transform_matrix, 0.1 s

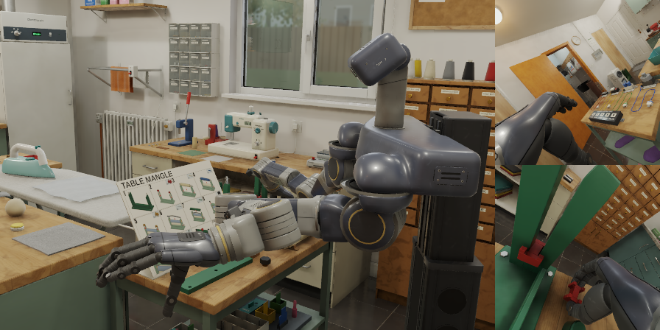R 288 -800 16, 1 0 -100, -65 -76 0, 28, tips 15 25 124, 24 68 126, 6 68 125, -10 40 66, -22 39 59. L 461 419 282, 55 21 -81, -76 -28 -59, 96, tips 15 12 123, 21 -106 124, 4 -106 125, -13 -107 122, -28 -104 102. Base. Camera 228 1094 644, 10 -97 -22, -99 -11 3
right matrix: 0.762 -0.647 0.006 0.288 -0.647 -0.762 -0.002 -0.800 0.006 -0.002 -1.000 0.016; gripper: 0.028; thumb: 0.015 0.025 0.124; index: 0.024 0.068 0.126; middle: 0.006 0.068 0.125; ring: -0.010 0.040 0.066; little: -0.022 0.039 0.059
left matrix: 0.346 -0.760 0.550 0.461 -0.938 -0.278 0.207 0.419 -0.005 -0.588 -0.809 0.282; gripper: 0.096; thumb: 0.015 0.012 0.123; index: 0.021 -0.106 0.124; middle: 0.004 -0.106 0.125; ring: -0.013 -0.107 0.122; little: -0.028 -0.104 0.102
base: 0.000 0.000 0.000

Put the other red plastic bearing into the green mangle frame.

right gripper: 0.013; thumb: 0.016 0.031 0.123; index: 0.023 0.065 0.125; middle: 0.006 0.066 0.124; ring: -0.010 0.040 0.064; little: -0.021 0.039 0.058
